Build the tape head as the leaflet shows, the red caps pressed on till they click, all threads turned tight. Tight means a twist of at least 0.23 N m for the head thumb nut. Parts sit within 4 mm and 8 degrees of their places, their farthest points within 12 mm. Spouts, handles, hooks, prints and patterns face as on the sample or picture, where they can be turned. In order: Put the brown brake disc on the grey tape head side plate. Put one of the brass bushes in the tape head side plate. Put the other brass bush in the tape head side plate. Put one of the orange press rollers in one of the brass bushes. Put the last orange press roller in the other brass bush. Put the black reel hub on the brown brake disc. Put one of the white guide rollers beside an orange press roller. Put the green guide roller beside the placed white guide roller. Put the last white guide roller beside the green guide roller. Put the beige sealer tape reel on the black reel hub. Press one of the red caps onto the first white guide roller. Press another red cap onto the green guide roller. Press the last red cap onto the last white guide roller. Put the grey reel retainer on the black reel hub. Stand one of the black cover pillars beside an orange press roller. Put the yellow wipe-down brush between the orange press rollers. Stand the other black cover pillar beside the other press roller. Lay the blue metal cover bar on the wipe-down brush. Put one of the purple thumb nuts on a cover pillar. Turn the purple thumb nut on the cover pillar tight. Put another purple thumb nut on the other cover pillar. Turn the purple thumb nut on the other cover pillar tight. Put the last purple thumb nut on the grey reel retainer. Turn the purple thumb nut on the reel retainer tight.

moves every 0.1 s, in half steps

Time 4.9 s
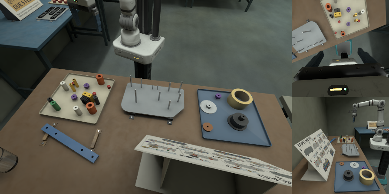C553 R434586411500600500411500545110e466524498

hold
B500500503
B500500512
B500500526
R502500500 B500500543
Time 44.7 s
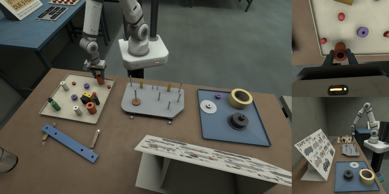C553 R428666411500600500401500511040e461531449

R528444494
R550434489
R572432484
R585434481
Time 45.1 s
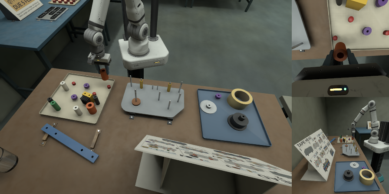C553 R440653408499600500401499511040e472526459

R591440480
R595444479
R600448478
R600448478
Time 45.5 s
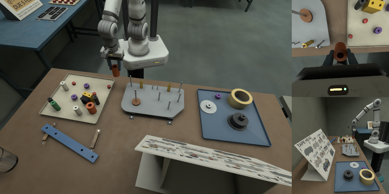C553 R460641404499600500401499511040e483523470

R600448478
R600450478
R600452476
R600460476
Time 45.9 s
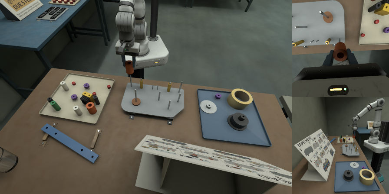C553 R481630399499600500401499511040e486523477

R593484479
R580512482
R548540489
R515556495
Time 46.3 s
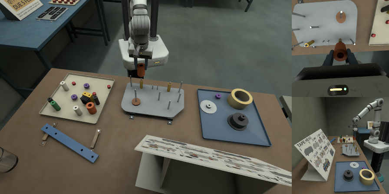C553 R494634396499600500401499511040e487523473

R500548500
R500532500
hold
R500504500
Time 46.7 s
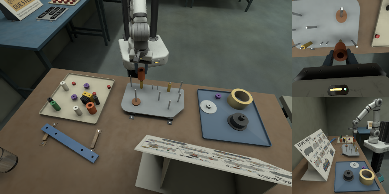C553 R494640396500600500401500511040e488524468

hold
hold
R500510500
R500520500
R500522500
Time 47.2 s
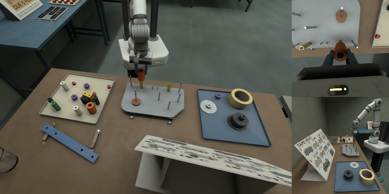C553 R494642396500600500401500511040e488524466

R500518500
R500512500
R500510500
R500508500
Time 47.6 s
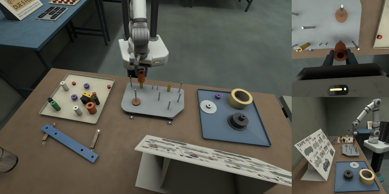C553 R494645396500600500401500511040e488524464

R500508500
hold
hold
hold
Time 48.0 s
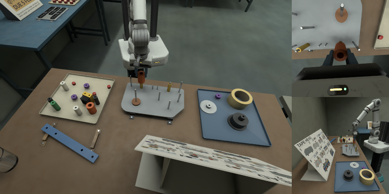C553 R494647396500600500401500511040e488524463

R500512500
R500524500
R500540500
R500548500
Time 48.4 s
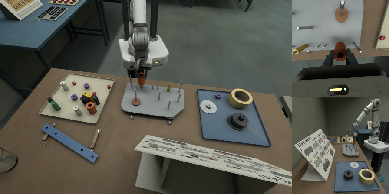C553 R494651396500600500401500511040e489525459

R500548500
R500542500
R500530502
R500520502
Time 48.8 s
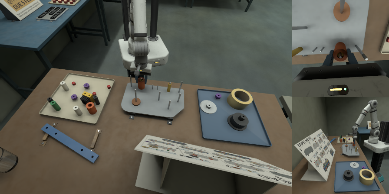C553 R494660396500600500401500511040e489527451

hold
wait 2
R500502500500500500510
hold
hold
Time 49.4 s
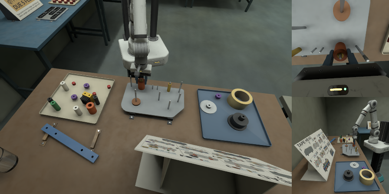C553 R494661396500600500401500511041e489528450

hold
hold
hold
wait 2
R500484500
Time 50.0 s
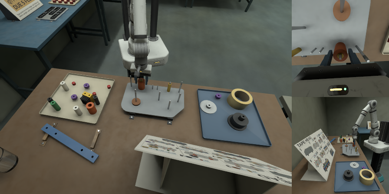C553 R494662396500600500401500511050e489528449

R500464500
R500442500
R495428497
R471428483
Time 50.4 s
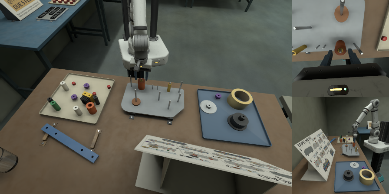C553 R494651396500600500401500511050e488525459

R444440466500500500508
R423466453
R412490446
R408506445
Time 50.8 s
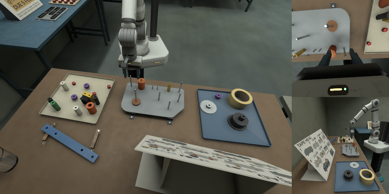C553 R479642387500600500401500511058e485525458

R408514445
R410516446
R410518446
R408518445
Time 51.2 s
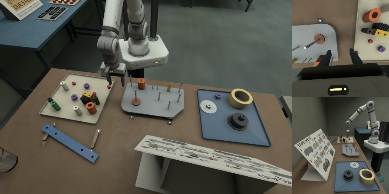C553 R460645376500600500401500511058e478529446

R408518445500502502500
R410518448
R411520448
R415524449
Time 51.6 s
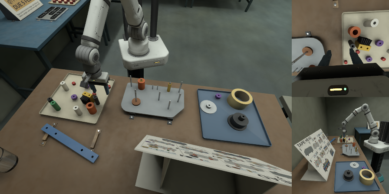C553 R441649364500600500401500512058e468536434

R424530455
R440534465
R456534475
R475528484
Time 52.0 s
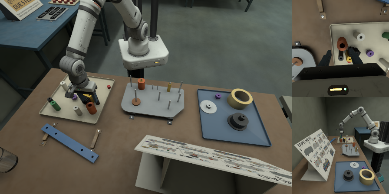C553 R427655357500600500401500512058e460544425

R489522493
R499512498
hold
hold
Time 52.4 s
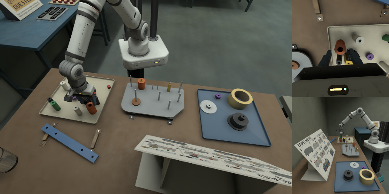C553 R426659356500600500401500512058e458546423

hold
R500510502
R500524500
R500536500
R500538500
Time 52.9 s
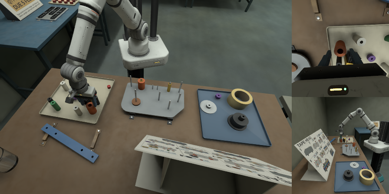C553 R426663356500600500401500512058e458547421

R500532502
R500520500
R500510500
hold
